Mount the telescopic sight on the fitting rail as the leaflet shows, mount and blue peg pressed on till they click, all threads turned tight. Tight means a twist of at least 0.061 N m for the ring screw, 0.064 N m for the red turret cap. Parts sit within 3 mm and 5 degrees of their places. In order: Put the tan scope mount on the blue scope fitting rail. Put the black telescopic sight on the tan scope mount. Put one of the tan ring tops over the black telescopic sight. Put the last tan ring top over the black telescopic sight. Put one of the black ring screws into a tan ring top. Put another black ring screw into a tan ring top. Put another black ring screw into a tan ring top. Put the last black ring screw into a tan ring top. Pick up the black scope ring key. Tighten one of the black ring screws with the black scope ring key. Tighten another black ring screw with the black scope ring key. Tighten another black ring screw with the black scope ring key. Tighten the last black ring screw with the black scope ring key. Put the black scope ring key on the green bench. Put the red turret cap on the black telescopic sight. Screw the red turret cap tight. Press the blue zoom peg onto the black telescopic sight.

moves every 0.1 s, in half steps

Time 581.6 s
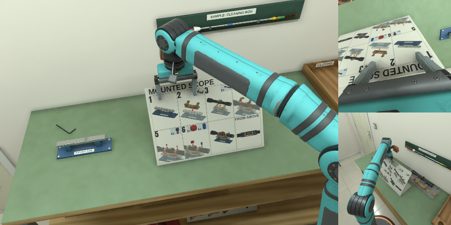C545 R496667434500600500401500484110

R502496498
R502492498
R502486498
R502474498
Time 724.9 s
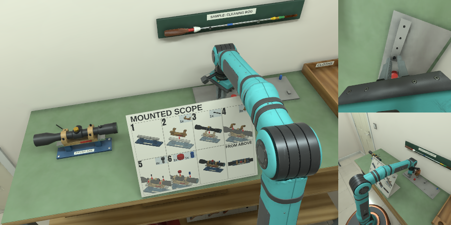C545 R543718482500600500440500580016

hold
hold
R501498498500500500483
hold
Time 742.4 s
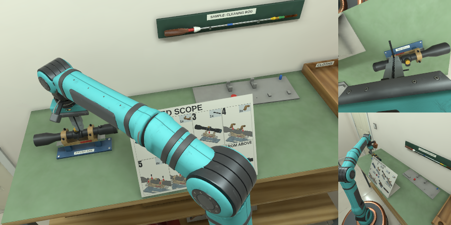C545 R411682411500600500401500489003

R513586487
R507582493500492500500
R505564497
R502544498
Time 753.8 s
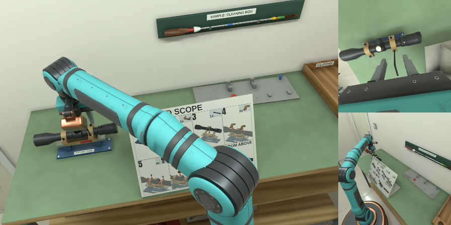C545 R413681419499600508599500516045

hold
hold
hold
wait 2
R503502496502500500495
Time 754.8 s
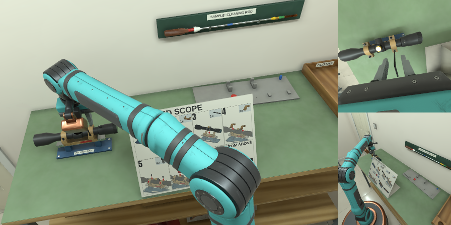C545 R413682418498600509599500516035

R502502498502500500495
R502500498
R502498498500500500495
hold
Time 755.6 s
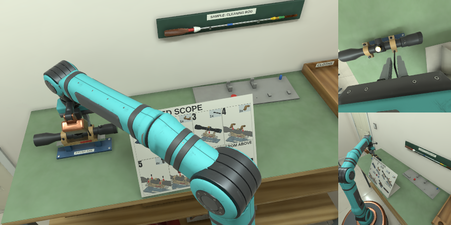C545 R413683418498599510599500516015

R502498498500500500495
hold
R502496498500500500497
hold
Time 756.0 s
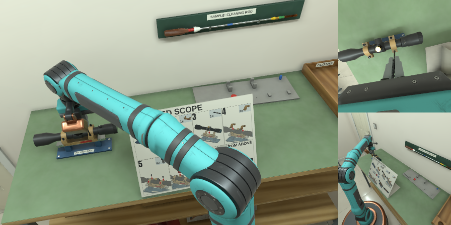C545 R413683418498600510599500516004

R502496498500500502497
hold
hold
R502498498500500500505
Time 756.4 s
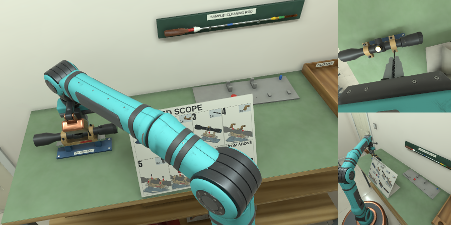C545 R413683418498600510599501516003

hold
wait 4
R502496500496500499500
R501496504490500498500
R501498506485500496500
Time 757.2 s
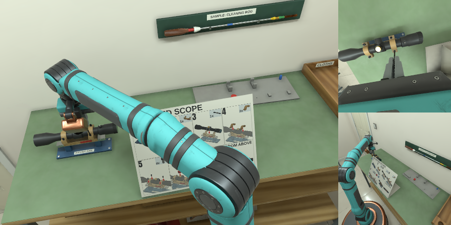C545 R413683419498600508599501516003

R501498508485506496500
R501496506488534498500
R502498502494568499500
R502498500498604500500
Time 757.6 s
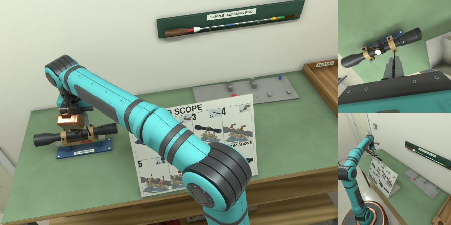C545 R413683420500600500600500495003

R502498498500628500500
R502498498500640500500
R504498499500646500500
R503498498500648500500
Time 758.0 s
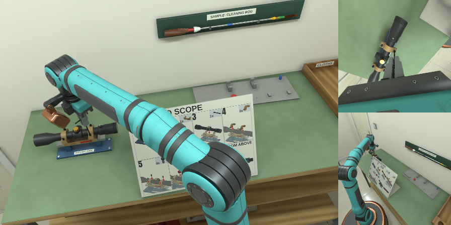C545 R413683420500600499569499428003

R503498497501650502500
R504498498503650500500
R504498497501650498500
R502498499500650498500
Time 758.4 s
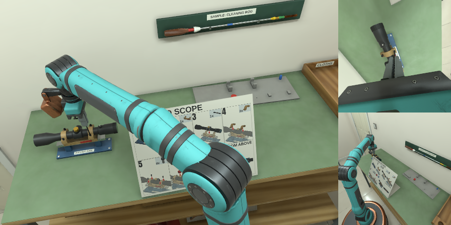C545 R413683420500600500494500400003

R502498498500650500500
R502498498500650500500
R503498497500650500500
R503498498500650500500
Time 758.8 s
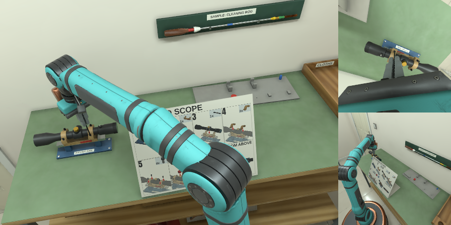C545 R413683420500600500423500436003

R503498497500650500500
R501498498500650500500
R503498499500650500500
R502498498498650500500
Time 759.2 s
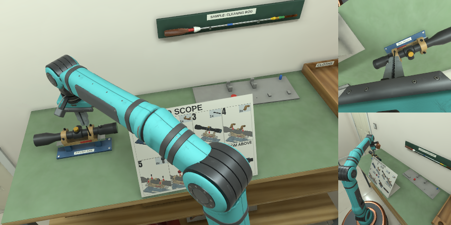C545 R413683420499600500401499513003

R502498498500650500500
R501498498500650498500
R501498497499650498500
R502498499500648500500
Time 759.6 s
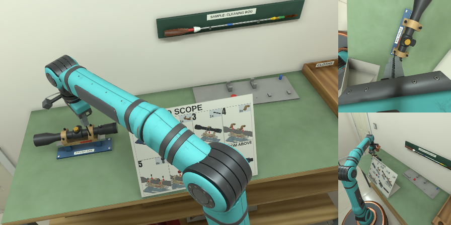C545 R413683420500600500442500581003

R501498499500638500500
R503496499500622500500
R503490499500584500500
R502482498500542500500
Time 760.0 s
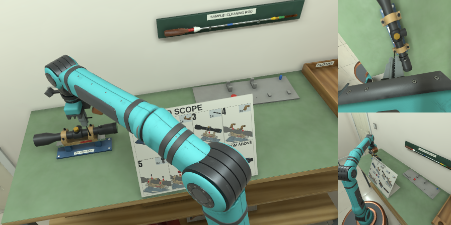C545 R413683420500600500499500600003

R502480498500486502500
R504484498500438502500
R504492498500398500500
R502496498500372500500
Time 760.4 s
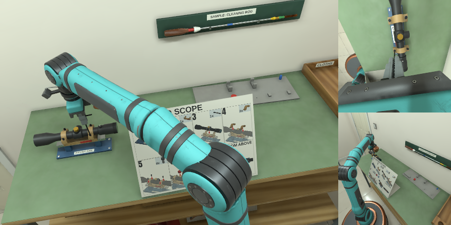C545 R413681420500600500468500595003

R502498499500360500500
R501498498500354500500
R502498497500352500500
R503496497501350501500
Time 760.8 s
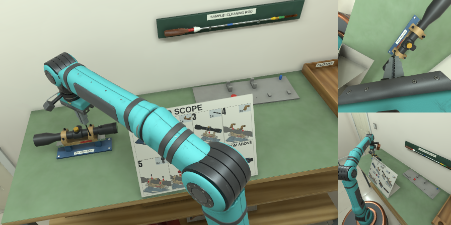C545 R413681420500600500415500552003

R503496498501350502500
R504496499501350502500
R502496498500352500500
R502498498500352500500
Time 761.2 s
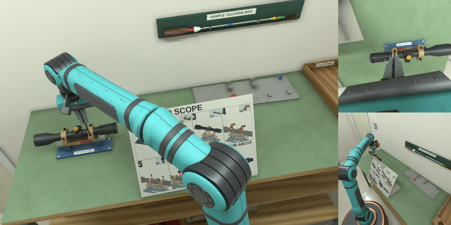C545 R413681420500600500407500464003

R502498499500350500500
R503498499500350500500
R504496498500350500500
R503496497498350501500
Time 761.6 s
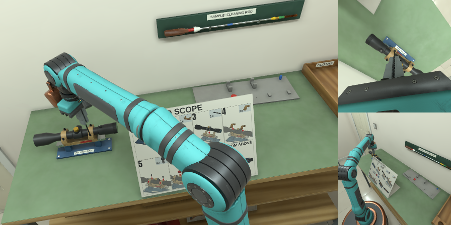C545 R413681420500600500463500407003

R504496498498350501500
R502496499500350500500
R502498500500350500500
R502498498500350500500
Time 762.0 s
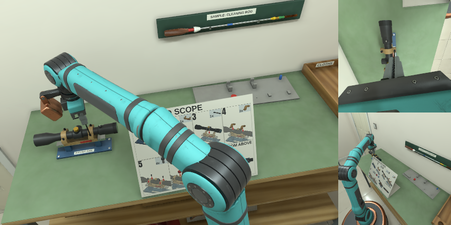C545 R413681420500600500543500410003

R503498499500350500500
R501496498500352500500
R501496499500352500500
R502496499500350500500
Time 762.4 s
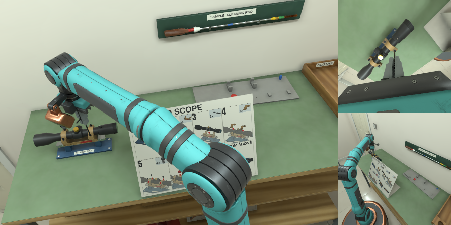C545 R413681420500600500595500469003

R504498498500352500500
R503498497500360500500
R502498498500376500500
R502500498500412500500
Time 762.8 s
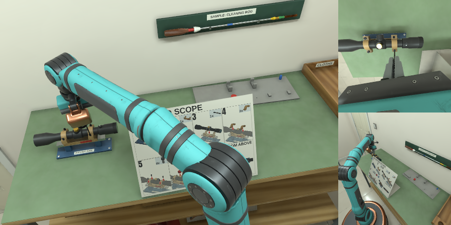C545 R413681420500600500591500541003

R501504498
R503508499
R502508497
R502506497500498500500
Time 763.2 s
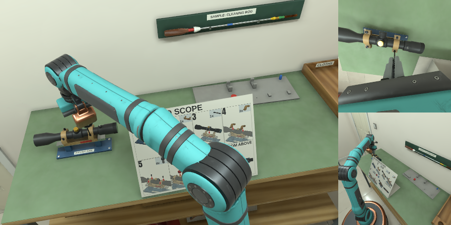C545 R413683420500600500584500554003

hold
hold
R503498499
hold
hold
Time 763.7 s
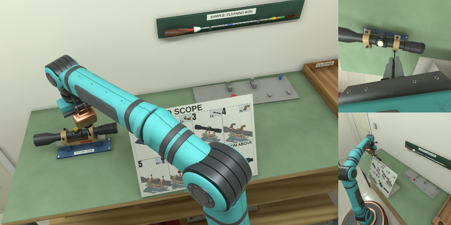C545 R413683420500600500584500554003

R503498499500532500500
R502498497500568500500
R502498497501606498500
R504498497500628500500
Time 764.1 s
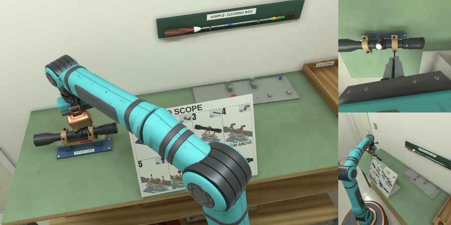C545 R413683420500600500596500528003

R502498499500640500500
R502498498500646500500
R502498498500648500500
R503498497500650500500
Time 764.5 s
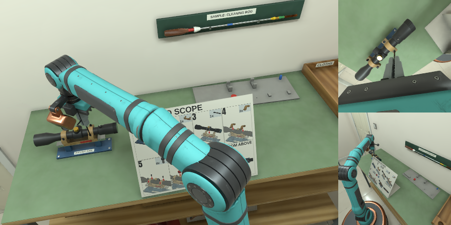C545 R413683420501600500588499453003

R504498498501650502500
R503498497501650502500
R504498498500650500500
R503498499500650500500
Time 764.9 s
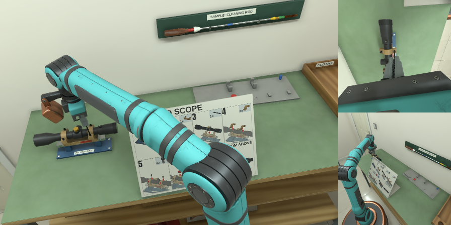C545 R413683420500600500526500403003

R502498499500650500500
R502498498500650500500
R502498498500650498500
R503498497500650500500
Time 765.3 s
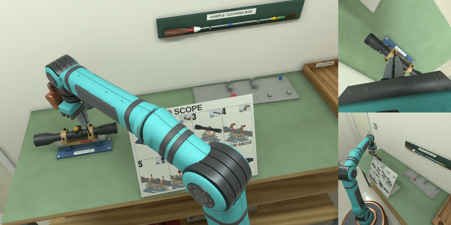C545 R413683420500600500447500415003

R503498498500650500500
R503498497500650500500
R502498497500650500500
R503498499499650497500
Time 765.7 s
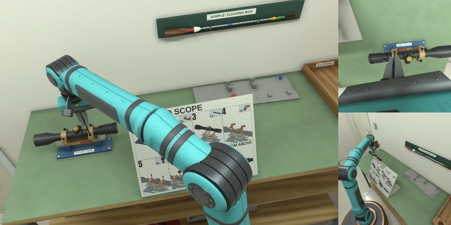C545 R413683420499600500404499471003

R502498498500650498500
R502498498500648500500
R502498498500648500500
R504498498500650500500
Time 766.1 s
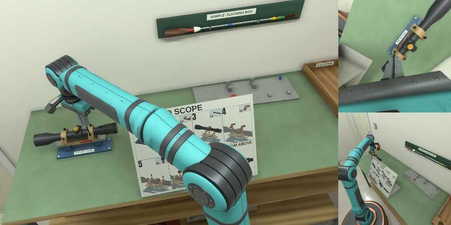C545 R413683420500600500419500558003

R502498499500648500500
R501498499500640500500
R503496499500624500500
R503490499500588500500
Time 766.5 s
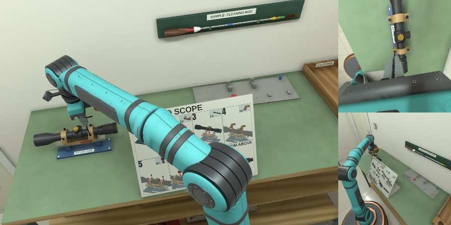C545 R413683420500600500483500598003

R502482498500546500500
R502480498500490500500
R502484498500442500500
R502492498500400500500
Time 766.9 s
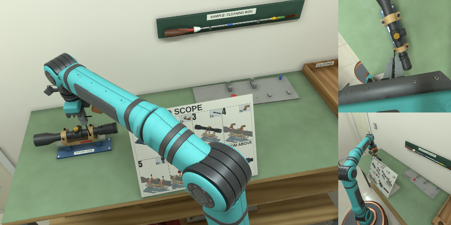C545 R413681420500600500491500600003

R502496498500374500500
R502498499500360500500
R503498497500356500500
R504498498500352500500
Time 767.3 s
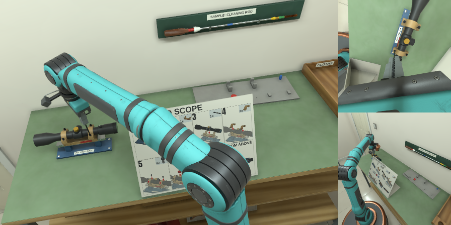C545 R413681420500600500428500570003

R503496497500352500500
R503496498501350502500
R501496497501350502500
R502498498500350502500
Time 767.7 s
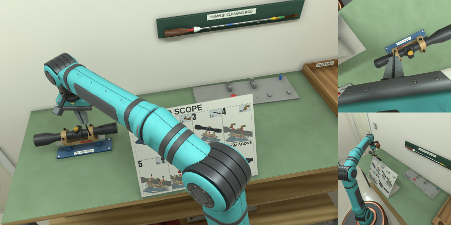C545 R413681420500600500400500506003

R502498498500352500500
R502498499500352500500
R503496499500350500500
R504496498500350500500
